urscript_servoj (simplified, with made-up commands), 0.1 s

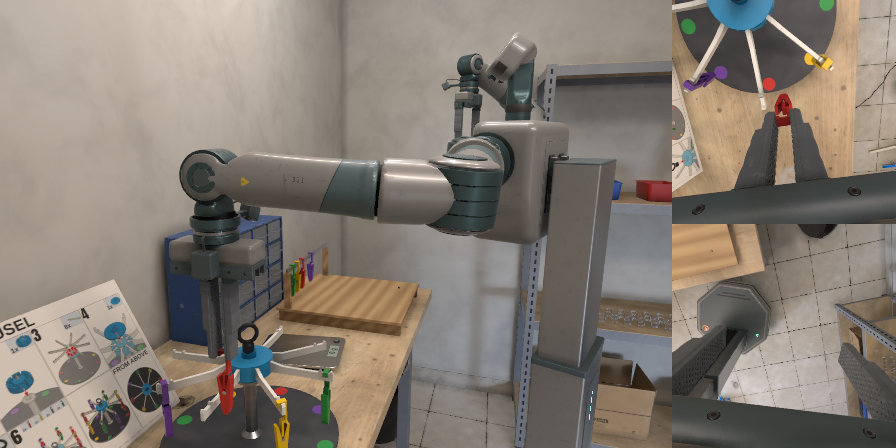R joints 134 67 -85 126 -46 115 -111, 338 -351 549, 0 0 -100, 0 -100 0, 128. L joints 96 115 -90 85 87 -95 -97, 188 841 259, 0 -1 -100, -92 -40 0, 15. Torso joints 893. Base. Camera -336 1221 571, 62 -76 -19, -78 -63 0
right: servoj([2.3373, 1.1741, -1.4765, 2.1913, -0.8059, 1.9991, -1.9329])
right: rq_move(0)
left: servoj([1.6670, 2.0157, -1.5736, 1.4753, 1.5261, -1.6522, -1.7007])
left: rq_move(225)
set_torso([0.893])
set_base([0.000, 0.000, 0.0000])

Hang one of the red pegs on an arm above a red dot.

right: servoj([2.3298, 1.1807, -1.4795, 2.2054, -0.8133, 1.9900, -1.9319])
left: servoj([1.7203, 1.9953, -1.7579, 1.4345, 1.5136, -1.5076, -1.7124])
left: rq_move(255)
set_torso([0.899])
